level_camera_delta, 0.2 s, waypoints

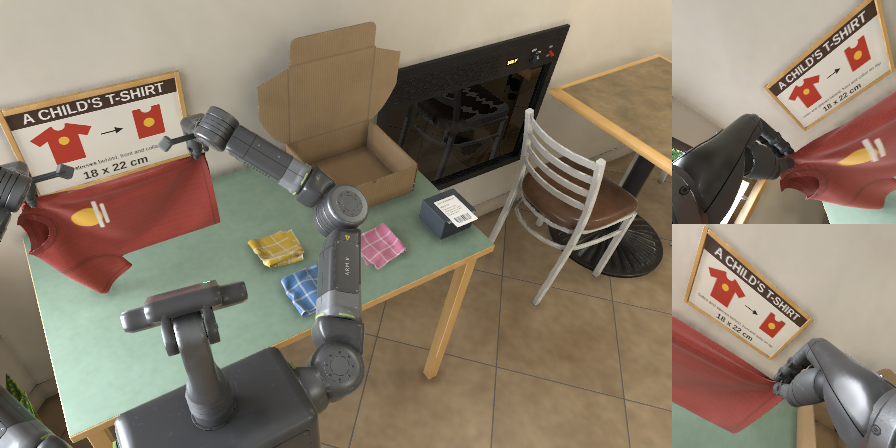R -301 804 1027, -13 96 24, -48 -28 83, 0, tips 15 37 125, 21 51 126, 4 52 126, -13 47 122, -28 49 110. L -614 805 846, -14 96 24, 48 28 -83, 0, tips 15 -39 126, 22 -52 126, 4 -52 125, -13 -47 122, -27 -49 110. Base. Camera 1157, 3 71 70, 100 -4 0

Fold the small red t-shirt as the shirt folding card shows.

R503510495499500501500t501520493i499490496m500494497r500500500l500500500 L503510495500500500500t502477491i498513495m500505498r500500500l500500500 B500500500
